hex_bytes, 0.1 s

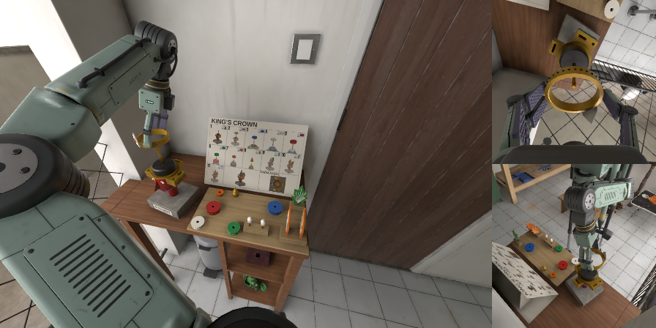R -286 258 481, -33 94 -2, 7 1 -100, 90. Camera 568, 0 61 79, 100 0 0

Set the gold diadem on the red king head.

8257FE8647B27FD76A57C
